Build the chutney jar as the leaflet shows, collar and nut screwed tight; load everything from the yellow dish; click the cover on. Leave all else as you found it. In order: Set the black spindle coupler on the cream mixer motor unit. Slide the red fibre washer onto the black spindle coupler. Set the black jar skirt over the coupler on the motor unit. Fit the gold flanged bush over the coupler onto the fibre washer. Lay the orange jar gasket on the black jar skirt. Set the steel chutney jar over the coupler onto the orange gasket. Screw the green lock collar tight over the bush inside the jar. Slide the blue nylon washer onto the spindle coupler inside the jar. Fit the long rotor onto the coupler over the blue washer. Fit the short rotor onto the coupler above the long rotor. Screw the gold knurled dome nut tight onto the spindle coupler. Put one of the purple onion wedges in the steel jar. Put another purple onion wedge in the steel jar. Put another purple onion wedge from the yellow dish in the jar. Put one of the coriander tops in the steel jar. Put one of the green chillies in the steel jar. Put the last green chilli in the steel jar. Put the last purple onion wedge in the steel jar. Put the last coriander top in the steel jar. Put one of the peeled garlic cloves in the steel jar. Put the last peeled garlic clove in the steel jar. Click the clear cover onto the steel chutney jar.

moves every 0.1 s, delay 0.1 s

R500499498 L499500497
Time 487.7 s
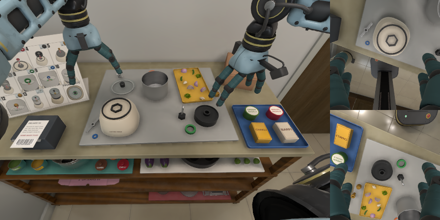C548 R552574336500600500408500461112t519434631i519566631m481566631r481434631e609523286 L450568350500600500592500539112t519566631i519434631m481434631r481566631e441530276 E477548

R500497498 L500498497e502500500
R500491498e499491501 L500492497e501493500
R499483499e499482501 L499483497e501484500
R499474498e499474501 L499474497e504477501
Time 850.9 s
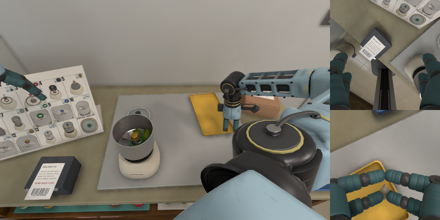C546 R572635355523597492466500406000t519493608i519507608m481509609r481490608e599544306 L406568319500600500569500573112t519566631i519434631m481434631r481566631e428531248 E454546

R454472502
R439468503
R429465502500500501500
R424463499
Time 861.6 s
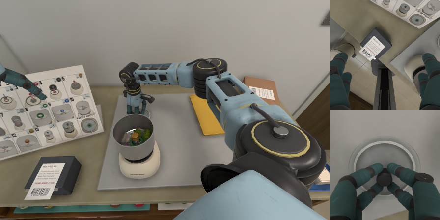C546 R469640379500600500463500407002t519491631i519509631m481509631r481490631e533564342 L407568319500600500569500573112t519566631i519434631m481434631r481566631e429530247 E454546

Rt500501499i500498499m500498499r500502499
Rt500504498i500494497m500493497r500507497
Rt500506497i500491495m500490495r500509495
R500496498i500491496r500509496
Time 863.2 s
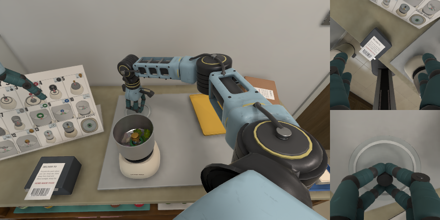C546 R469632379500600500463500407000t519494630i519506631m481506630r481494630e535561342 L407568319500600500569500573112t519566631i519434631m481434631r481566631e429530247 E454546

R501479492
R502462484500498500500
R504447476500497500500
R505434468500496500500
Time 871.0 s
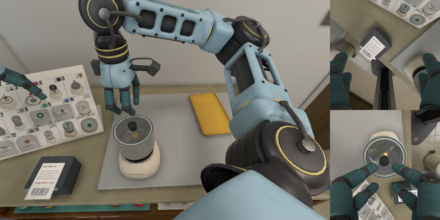C546 R477572323502600499488499401022t519481631i519519631m481518631r481481631e546540342 L407567319500600500569500573112t519566631i519434631m481434631r481566631e429531248 E454546

hold
hold
hold
hold
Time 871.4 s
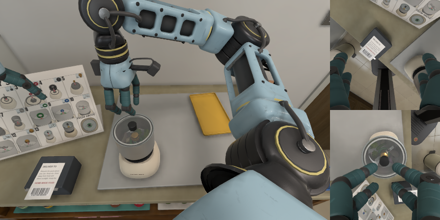C546 R477572323502600499488499401022t519481631i519519631m481518631r481481631e546540342 L406567319500600500569500573112t519566631i519434631m481434631r481566631e429531248 E454546

done
